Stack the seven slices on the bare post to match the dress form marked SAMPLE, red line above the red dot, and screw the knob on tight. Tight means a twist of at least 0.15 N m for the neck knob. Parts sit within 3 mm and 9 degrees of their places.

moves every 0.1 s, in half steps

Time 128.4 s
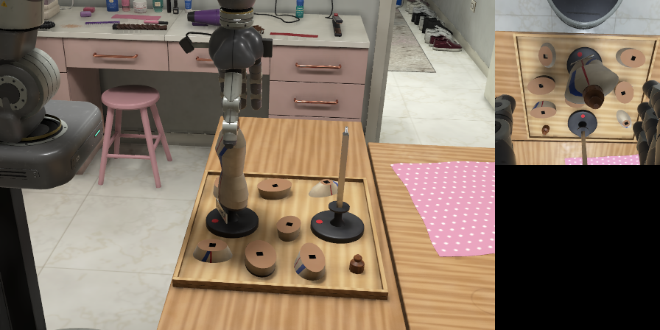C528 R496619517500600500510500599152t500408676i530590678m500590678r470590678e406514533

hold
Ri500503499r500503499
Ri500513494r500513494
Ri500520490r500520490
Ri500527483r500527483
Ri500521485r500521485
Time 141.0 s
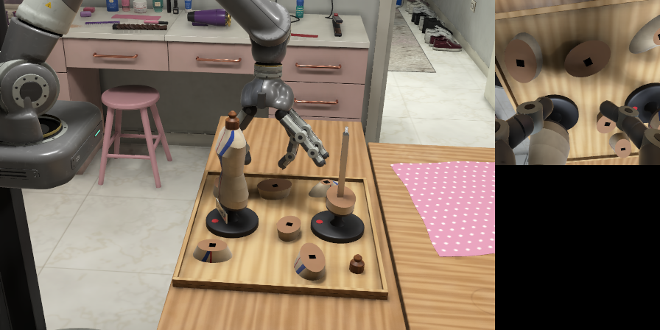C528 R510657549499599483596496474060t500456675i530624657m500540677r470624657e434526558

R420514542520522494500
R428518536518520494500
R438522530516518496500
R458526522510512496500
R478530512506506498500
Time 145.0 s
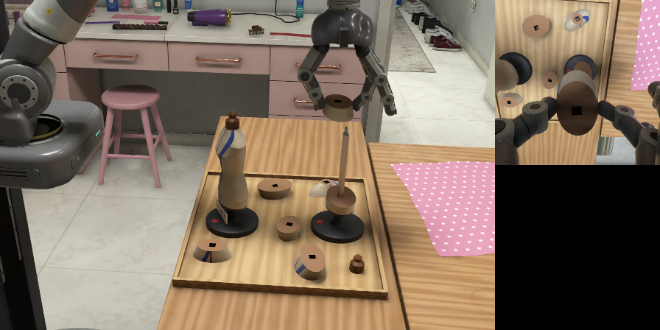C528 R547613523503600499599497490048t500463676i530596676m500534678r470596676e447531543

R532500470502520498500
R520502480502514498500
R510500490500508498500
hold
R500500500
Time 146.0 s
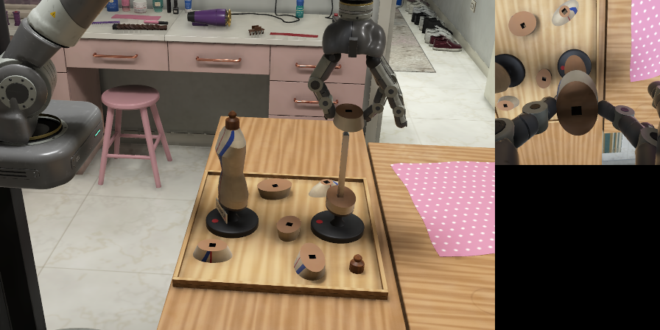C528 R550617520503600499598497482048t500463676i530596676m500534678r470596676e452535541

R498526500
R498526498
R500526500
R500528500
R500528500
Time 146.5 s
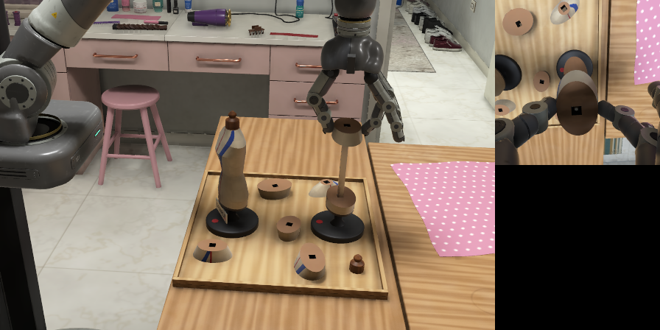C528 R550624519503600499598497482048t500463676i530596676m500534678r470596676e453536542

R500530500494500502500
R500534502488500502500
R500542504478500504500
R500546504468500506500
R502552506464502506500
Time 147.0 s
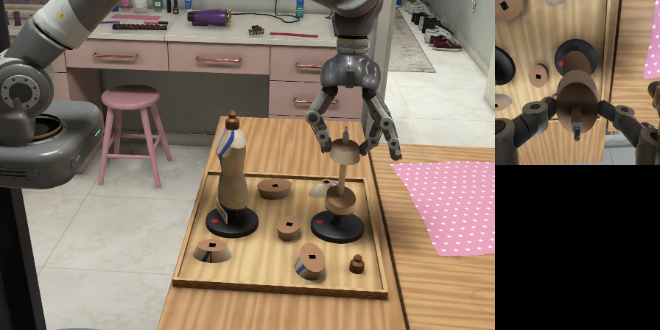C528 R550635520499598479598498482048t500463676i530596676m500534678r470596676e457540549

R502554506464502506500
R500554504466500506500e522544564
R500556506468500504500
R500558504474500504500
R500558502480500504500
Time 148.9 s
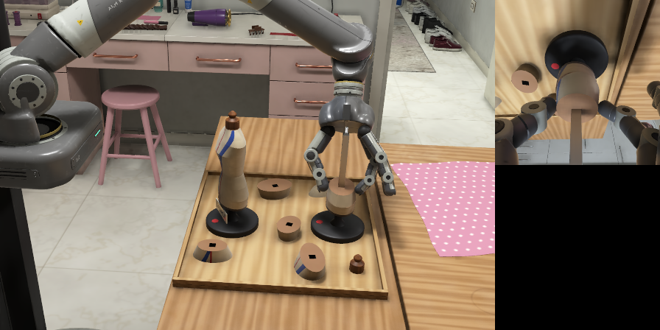C528 R550657521494587451598497482052t500461676i530594676m500537678r470595676e465557567

Rt500492500i500515492m500507500r500515492
R500498500t500494500i500517491r500517491
R502484506i500517490r500517490
R504464512500502500500i500516489r500516489
R508440514502508500500i500513490r500513490
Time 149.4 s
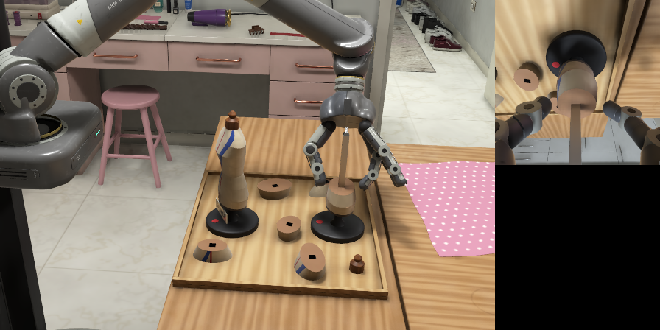C528 R551653522493587451598497482065t500455676i530615665m500543678r470615665e465556567

R512420514506514500500i500509493r500509493
R514404506510520498500
R508392496514526496500t500502500i500503497m500498500r500503497
R484402476518532494500t500505500m500495500
R458422454522536492500
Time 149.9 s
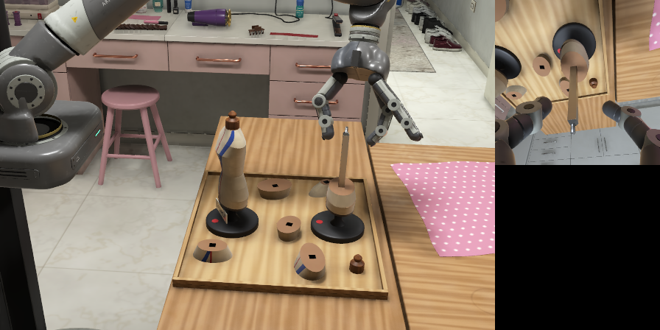C528 R553630524488591460593497465064t500455676i530624658m500543678r470624658e463550560

R432456438524534492500t500502500m500498500
R416490432524530490500t500506499i500496503m500491499r500496503
R408516436522524488500t500502500i500500501m500497500r500500501
R406528438520520486500t500507499i500497503m500491498r500497503
R406536442520518486500t500499501i500503498m500503501r500503498
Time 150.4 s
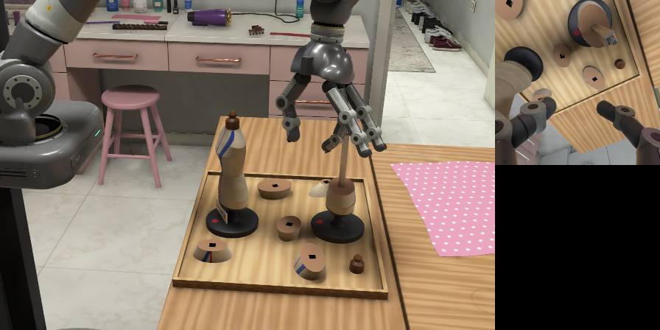C528 R529626506491599486579498438049t500461675i530623658m500534677r470623658e445531547

R406540444518518486500e436456466
R406546450516520486500
R406550456516520486500
R408556464516526486500t500499500
R412564472514534486500
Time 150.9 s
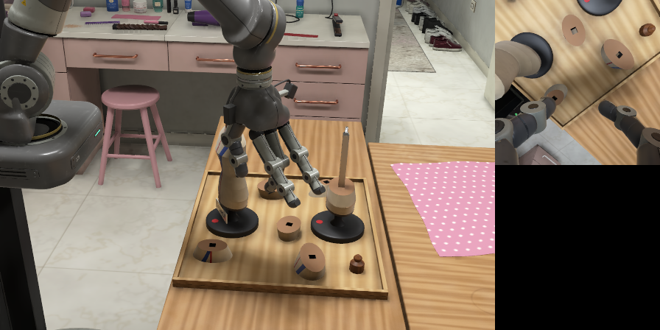C528 R503640493505600503564499423054t500460676i530625657m500538678r470625657e429521537

R422570486510542488500
R432574498506548490500
R448572508502548492500
R464566514502544494500
R478556512500532496500
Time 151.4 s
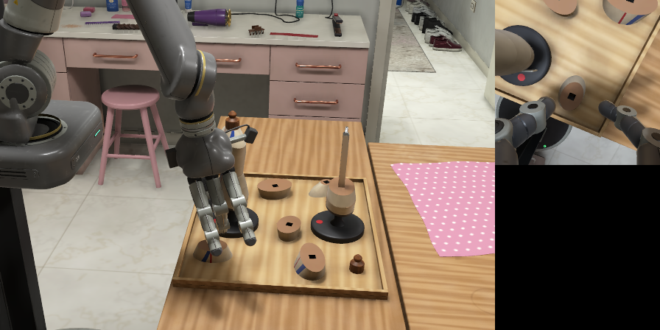C528 R487659493516599505526500403054t500460676i530625657m500538678r470625657e425519535

R488544506500518498500
R494524504500508500500
hold
R500500502
R500500500
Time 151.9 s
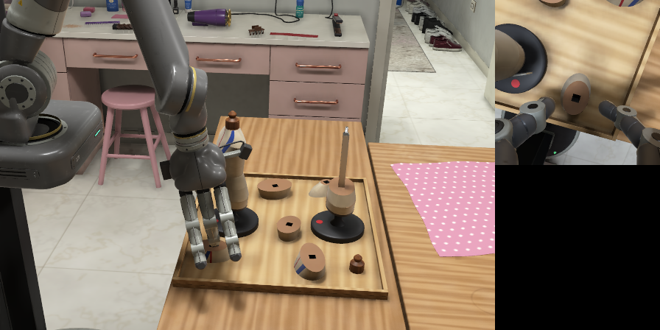C528 R485666494517599503517500401054t500460676i530625657m500538678r470625657e428521535

hold
R500514500
R500532502
R502542502500502500500
R502542500t500503500m500497500
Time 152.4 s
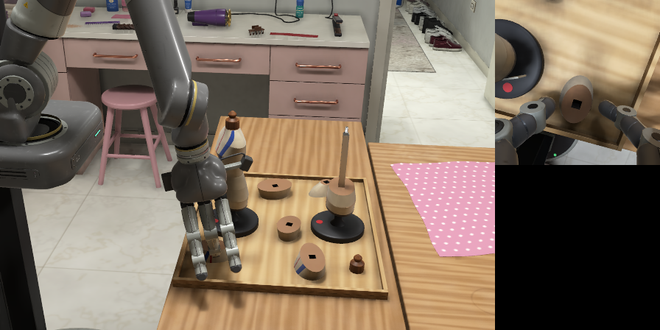C528 R485673494517599503516500401054t500460676i530625657m500538678r470625657e434523534

R498532500t500505500m500495500
R498520500t500506500m500495500
R500510500t500506500m500495500
Rt500506500m500495500
Rt500503499i500499501m500495499r500499501
Rt500508497i500496503m500487496r500496503
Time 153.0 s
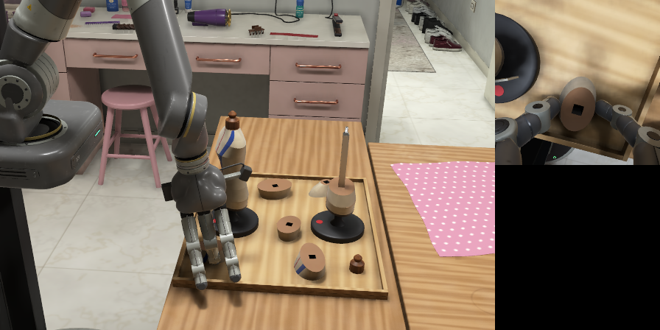C528 R485677494517599503516500401042t500466676i530624657m500532678r470625657e438525531

Rt500513496i500492506m500479493r500492506
R502484498t500514496i500493506m500478493r500493506
R506462496500504500500t500515496i500492506m500477493r500492506
R520444486500516500500i500492506m500478493r500492506
R538436476500528502500i500492506r500492506
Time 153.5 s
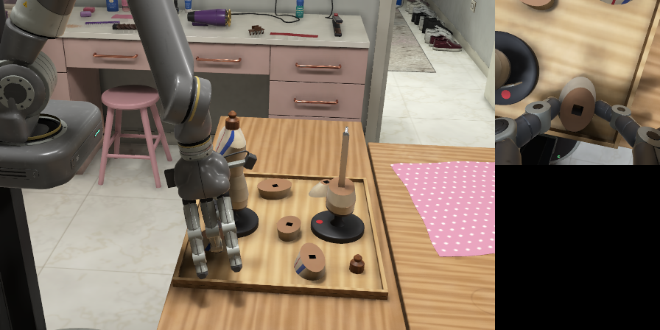C528 R488668492517598501508500400040t500467676i530612667m500530678r470612667e434523534

R558434472500540504500i500492505r500492505e506504544
R572436476500552504500i500492505r500492505e524514552
R576432496500556502500e520514556
R574424516500554500500i500494503r500494503
R568418532500550500500
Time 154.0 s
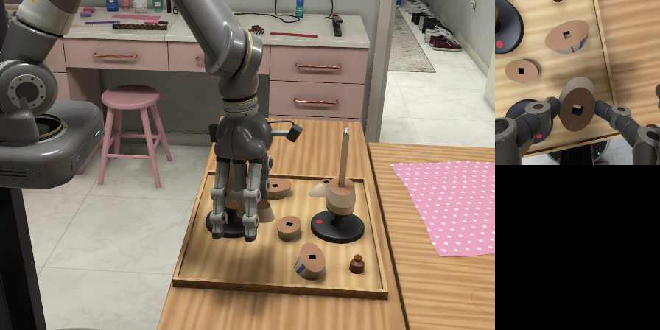C528 R507648490514599494460501409040t500467676i530602673m500530678r470602673e436525548

R564416544498546500500i500495502r500495502
R564418550498544500500i500495502r500495502
R564420554500544500500
R566424554500546500500i500496502r500496502
R570428556500546500500
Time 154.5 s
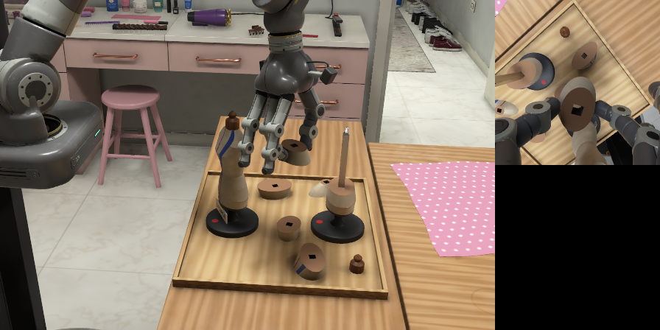C528 R523627502511599488427500432040t500467676i530596676m500530678r470596676e437530564

R578438556500548500500
R582448554500550500500
R580464550500548500500
R572478542500544500500
R556492532500534500500
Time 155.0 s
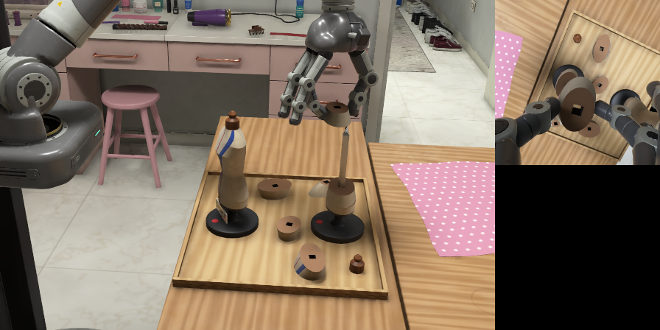C528 R545613518504598483403499475040t500467676i530594677m500530678r470594677e452544572

R542500522500524498500
R524502510500514498500
hold
hold
R500500500
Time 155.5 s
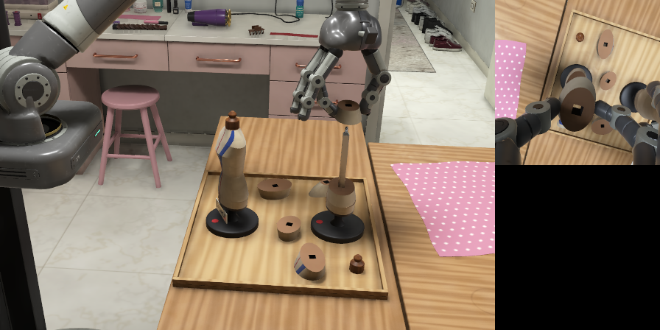C528 R549613519503598483401500483040t500467676i530594677m500530678r470594677e457550572

hold
R502510502502500500500
R502522502504502500500
R502528500
R500526500
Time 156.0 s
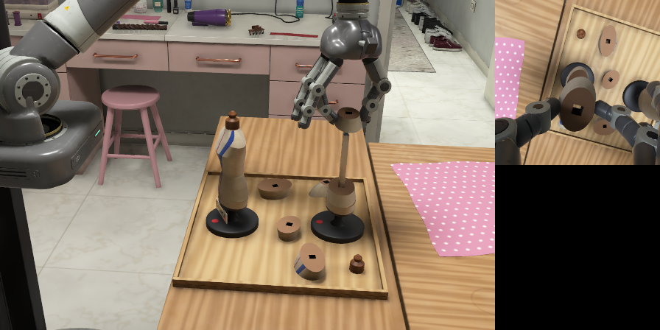C528 R550618520503599484401500484040t500467676i530594677m500530678r470594677e458551572

R500524500
R500526500
R500528500
R500528500
R500534500506500500500
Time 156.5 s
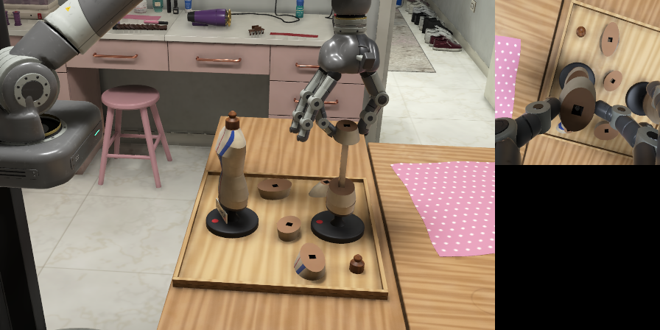C528 R550624520503599484401500484040t500467676i530594677m500530677r470594677e459553574

R502538498512500502500
R500528498518500502500
R500524498522500502500
R502524496522500504500
R502526498522500504500
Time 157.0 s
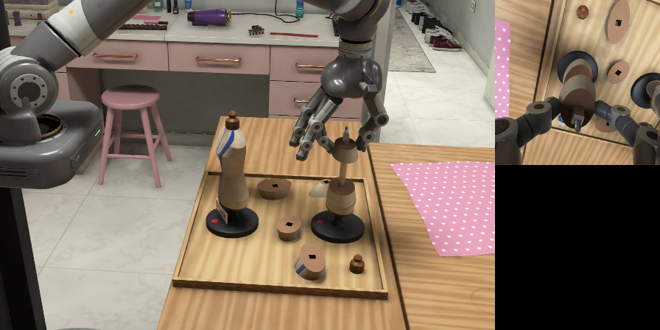C528 R550634519500600503401500484038t500468675i530594677m500530677r470594677e464554566

R502526496522500502500
R500526496522500502500
R500526498522500502500
R502528496522500502500
R502528498522500502500
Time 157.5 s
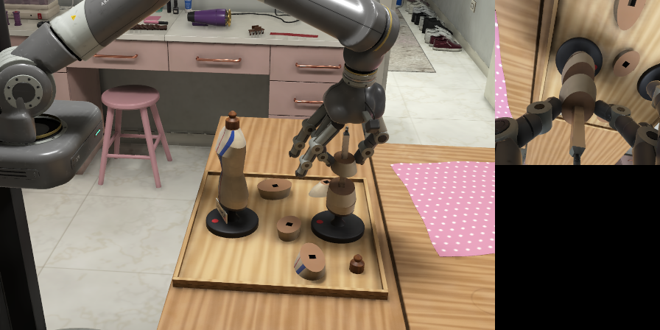C528 R550641519497597523401501484037t500469675i530594677m500530677r470594677e469556555

R500528498520498504500
R500528498520498504500
R502528498520500502500
R500528496520500502500
R500528498520500504500
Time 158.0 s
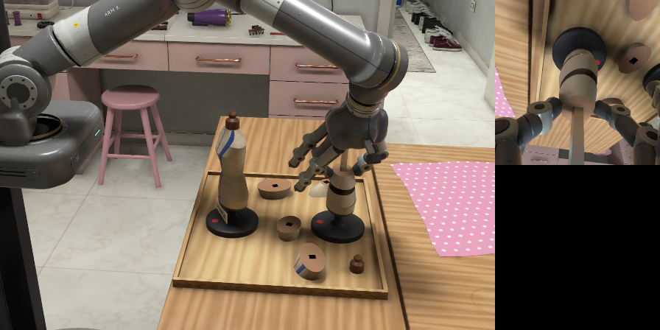C528 R550648519494591541401501484037t500469675i530594677m500530677r470594677e474561544

R502524498514500502500
R500518500
R500510502
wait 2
R500504500t500507498m500487497
Rt500501500m500498500
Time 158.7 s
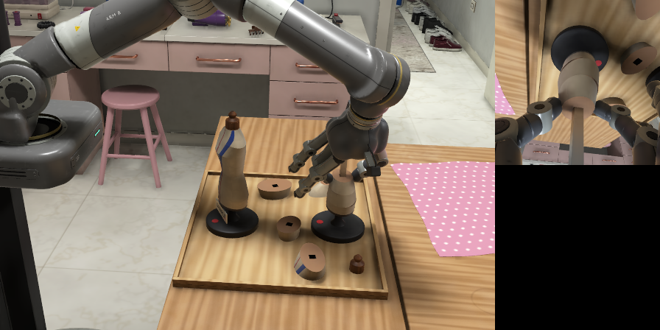C528 R550651518494589545401501484037t500469675i530594677m500530677r470594677e476563541

Rt500499500m500501500
Rt500498500m500502500
R500502500t500496500m500503500
Rt500493500i500506497m500505500r500506497
R500498498t500491500i500517491m500508500r500517491
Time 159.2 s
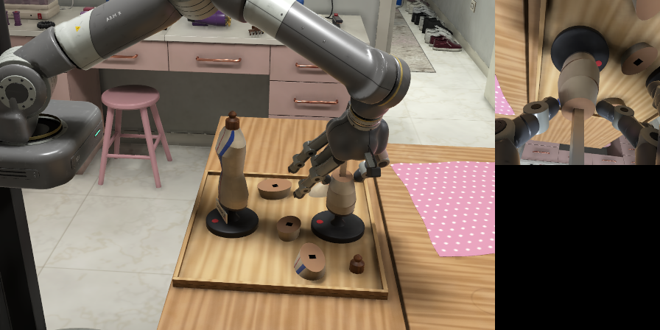C528 R550651519493589545401501484046t500465675i530595676m500534678r470595676e476564541

R500488490498498500500t500494500i500520488m500506500r500517491
R498474478496494500500i500516490m500503500r500516490
R488468460494480500500i500514489r500514490
R478472444490466500500i500511492r500512491
R470484438486454498500r500508493
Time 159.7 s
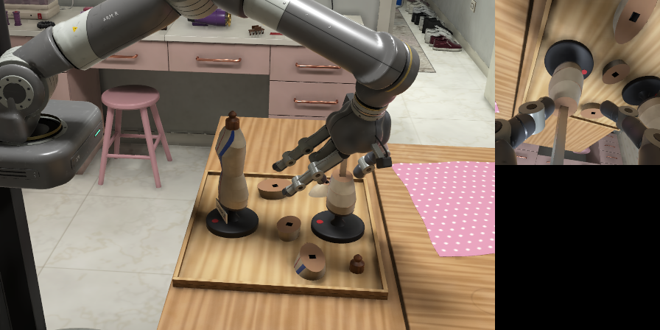C528 R547645508486592537406500465057t500459675i530622659m500540678r470622660e475562536

R464494438484444494500t500497500i500504497m500502500e494490494
R460498448482440492500
R460504458482438492500
R462506472484436488500
R462508484484436486500
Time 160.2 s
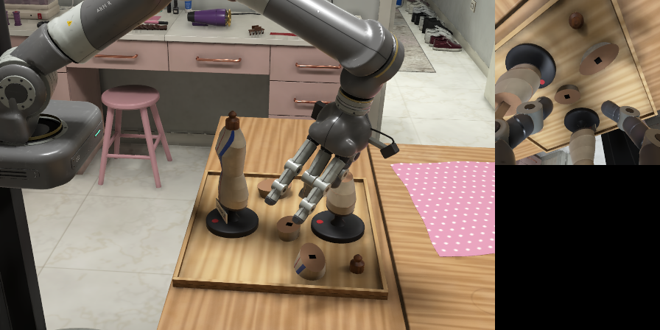C528 R536645495481598512442499419061t500457675i530625657m500541678r470624657e470555539

R464508498486436484500
R466510510488436482500
R468512518490436482500
R470514526492436482500
R474518532496436484500
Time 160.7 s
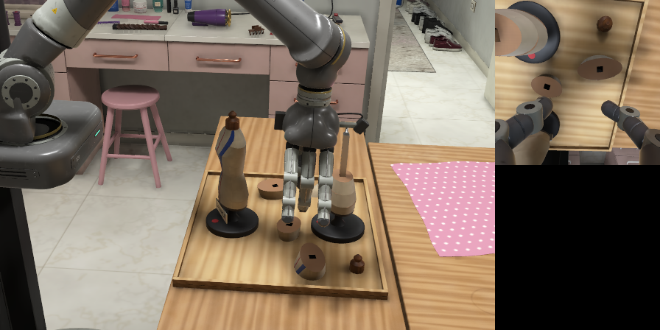C528 R528649499497600496500496400061t500456675i530625657m500541678r470624657e455538547

R478522536498436486500
R484530540500436490500
R488536546500438496500
R492542544498444498500
R496546540496452500500
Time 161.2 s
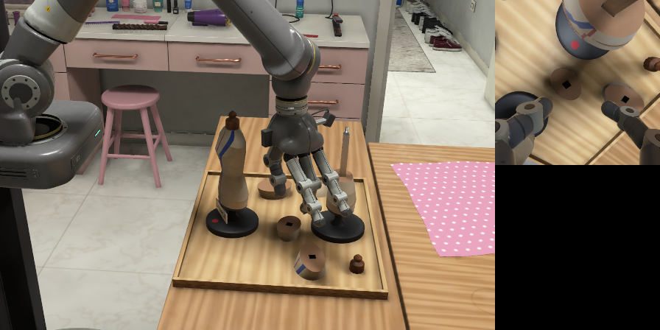C528 R524659511505600496556493418061t500456675i530625657m500541678r470624657e447532545

R498544528498468502500
R500538516498482502500
R500524506
R500508502500498500500
R498500500
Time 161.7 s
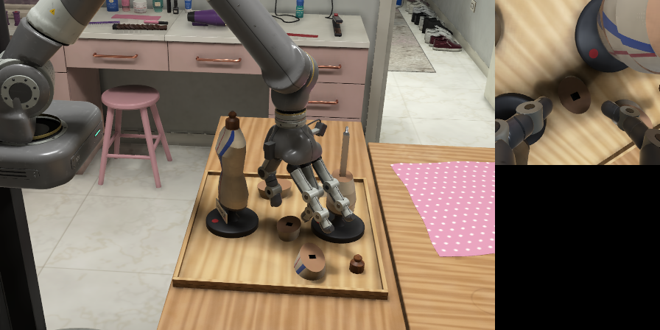C528 R524666514505600495567493426061t500456675i530625657m500541678r470624657e450534546

hold
R500502500
R498514498500502500500
R498532496
R498542498500502500500
R500540500t500502500m500498500
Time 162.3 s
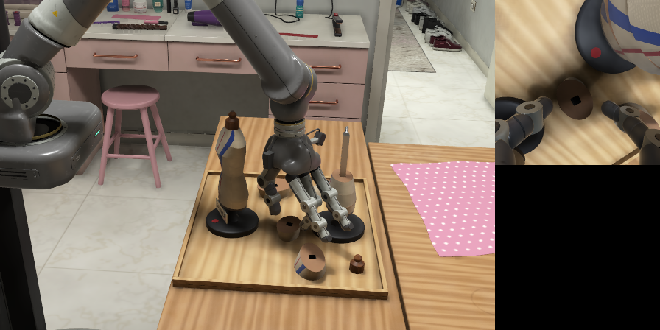C528 R524672513504600495566493425061t500456675i530625657m500541678r470624657e453537546

R500532500t500510500m500490500
R500520500t500502500m500496500
R498510500t500501500m500499500
Rt500504500m500496500
R500500500
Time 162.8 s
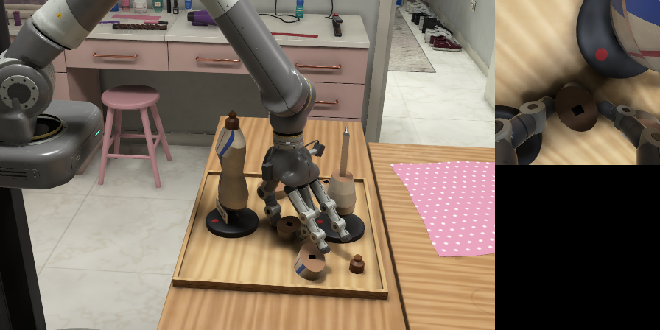C528 R524677514505600495566493425051t500461675i530625657m500536678r470624657e456539546

hold
Rt500500501m500499500
Rt500506499i500498502m500491498r500497503
Rt500511497i500494505m500482495r500493506
Rt500515496i500491508m500478493r500493506
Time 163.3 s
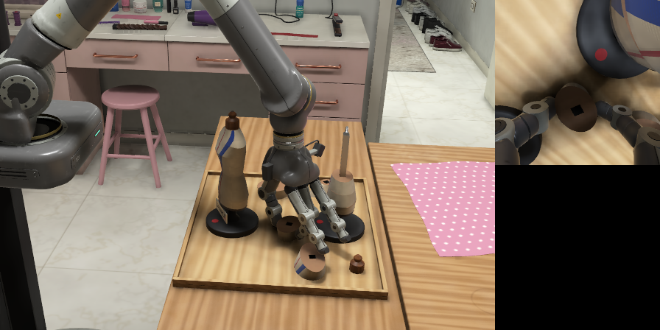C528 R524677514505600495566493425043t500464675i530621661m500531677r470620661e456539545

Ri500492507m500480494r500492506
Rt500515497i500492506m500479494r500492506
R500498500i500492506r500492506
R500484500r500492505
R502466500i500498501r500492505
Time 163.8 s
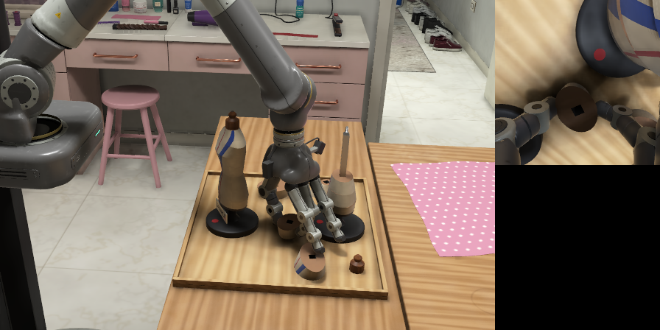C528 R524675514505600495565493425042t500465676i530609670m500531678r470608670e455538546

R506442498r500492505
R512424496t500514496r500492504
R518410496502498500500i500497502
R526402498502496500500i500495503r500496502
R528396500500494500500i500496502r500495502
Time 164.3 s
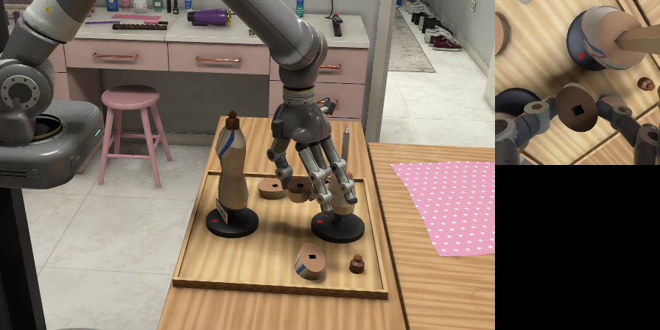C528 R528654513506600496567493426042t500465675i530605672m500531678r470599674e446531545

R526396504500492500500
R522396508500488500500i500498501m500478493
R520396510500486502500i500496502
R526400514500482502500e490494502
R534408516500478502500
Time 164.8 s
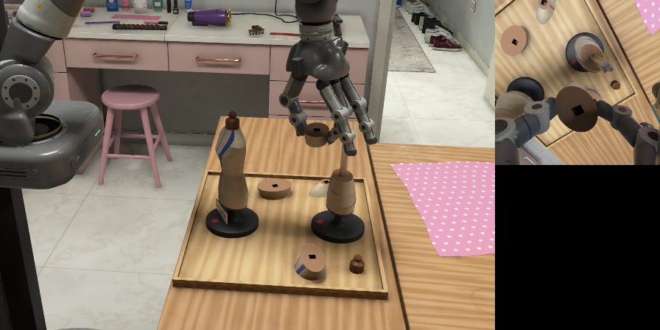C528 R536622516507600496577493436042t500465675i530599675m500531678r470595676e439527544

R548432516500480502500
R560458514500484502500i500498501
R560482510498488502500
R546496508498492500500
R526500506500496500500
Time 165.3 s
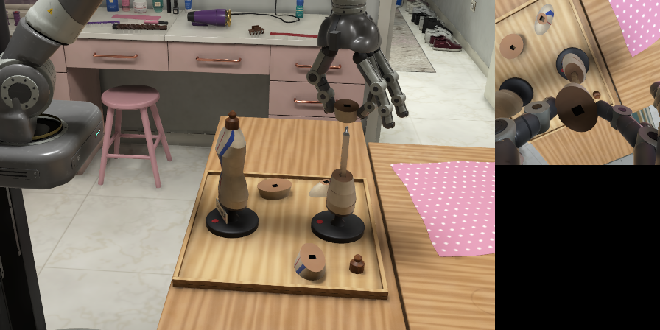C528 R549613519506600496584493446042t500465675i530598675m500531678r470595676e449533544

hold
hold
R498500500500500498500
hold
R500500500
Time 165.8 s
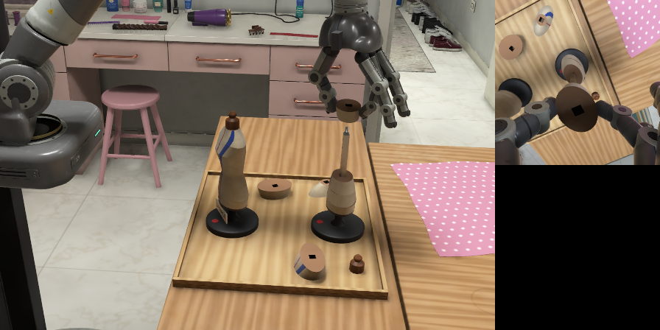C528 R549613519506600496584493446042t500465675i530598675m500531678r470595676e450533544

hold
R502510500502498500500
R502522502502494502500
R502528502
R500528502
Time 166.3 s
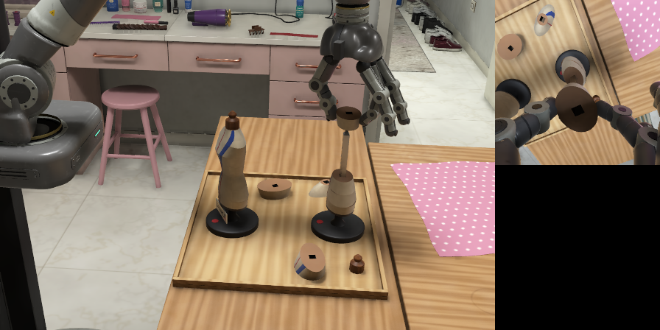C528 R550618519505600497585494448042t500465675i530598675m500531678r470595676e451535543

R498526500
R498526500
R502526500
R502528500
R500538500
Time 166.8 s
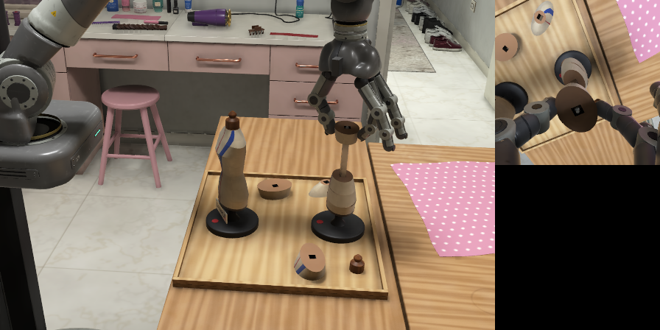C528 R550626519505600497585494448042t500465675i530598675m500531677r470595676e452536544

R500550500
R500560500
R500566500
R500558500
R500544500
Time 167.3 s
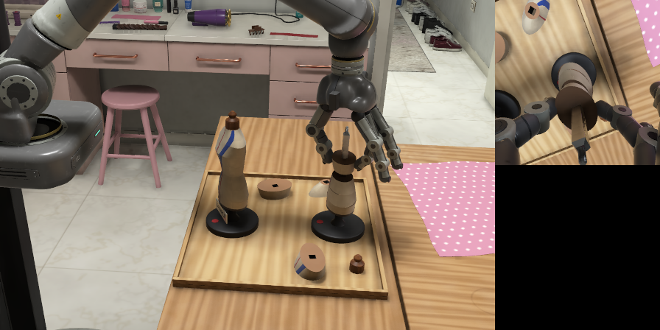C528 R550642519505600497585494448042t500465675i530598676m500531677r470595676e456539544

R500528500
R500518500
R500510500
hold
hold
Rt500508498m500487497
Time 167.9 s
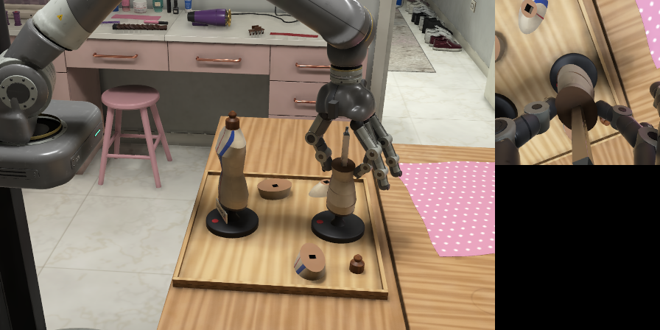C528 R550645519505600497585494448044t500465675i530598676m500532678r470595676e457540544

R500500500t500501500m500498500
Rt500499500m500501500
Rt500498500m500502500
Rt500497500m500503500
Rt500494500i500505497m500506500r500505497
R500498500t500491500i500515491m500509500r500516491
R498482506t500493500i500516490m500507500r500517491
R498462514500502500500t500496500i500516489r500521487
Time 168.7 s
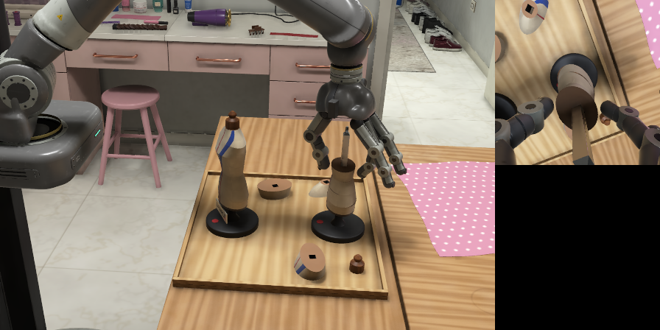C528 R550644520505600497585494448061t500456676i530610669m500541678r470608669e457540545

R496442532500506498500i500513490r500515489
R494430550502512498500i500510492r500510492
R488422564502522498500i500506495
R480418568504534498500t500498500i500503497m500503500r500503497
R468430548504548498500
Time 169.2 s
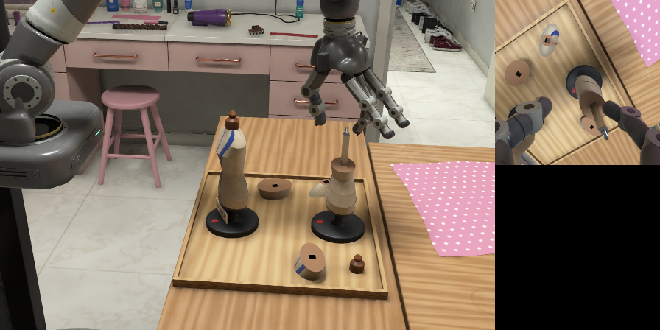C528 R547625534508600498575493434064t500455676i530623658m500543678r470624658e447532550

R456448520504562498500i500501499e450472524
R448478500504568498500
R442508490502566498500
R444548496500556502500
R448582510500544504500
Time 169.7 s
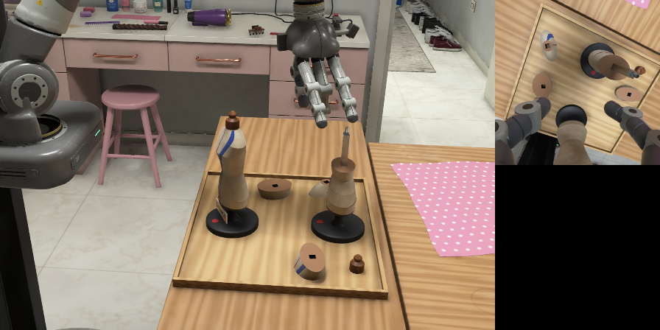C528 R533622536508600496524494403068t500454676i530624657m500545678r470624657e434525555

R456602526498528504500
R462604538498510504500
R464600548498496506500
R468598554498486506500
R472588554500480504500
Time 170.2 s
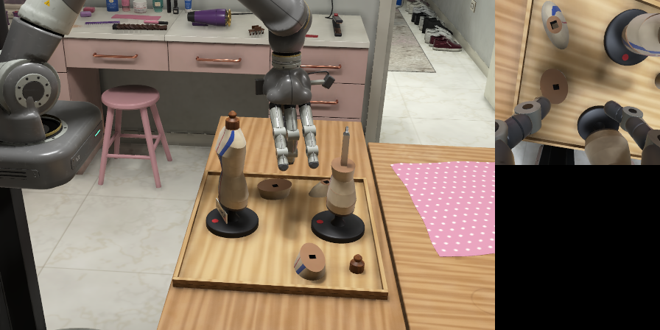C528 R522651547503600494516493402068t500454676i530624657m500545678r470624657e437529562

R476574548500478502500
R484556532500482502500
R492542518500490500500
R496524506500496500500
R498508502
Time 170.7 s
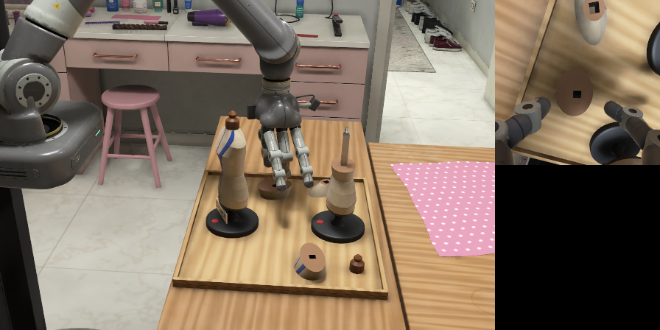C528 R518665555502600493529493405068t500454676i530624657m500545678r470624657e441533567

hold
hold
R502516498
R502536498500500498500
R502544498
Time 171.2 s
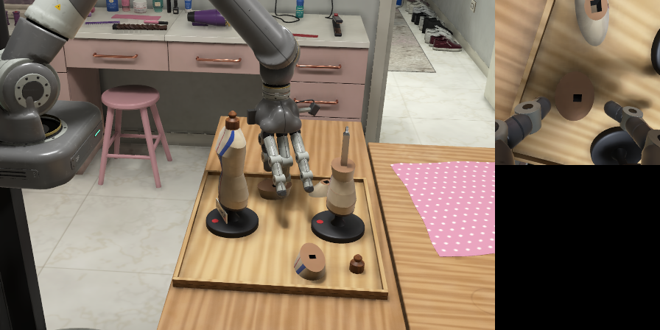C528 R518670555502600493529493405068t500454676i530624657m500545678r470624657e443535567

R500540500t500504500m500496500
R498528500t500511500m500488500
R498518500t500504500i500499501m500494500r500499501
Rt500502500i500501500m500498500r500501500
R500502500t500502500m500497500
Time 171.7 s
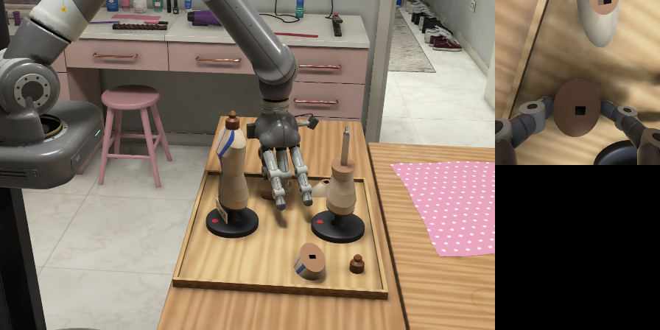C528 R518677555502600493529493405055t500459676i530624657m500538678r470625657e447538568

Rt500508499i500495504m500488498r500495504
Rt500513497i500493506m500480495r500493506
Rt500515497i500493506m500479494r500493506
Rt500516497i500492506m500478494r500492506
Ri500492506r500492506
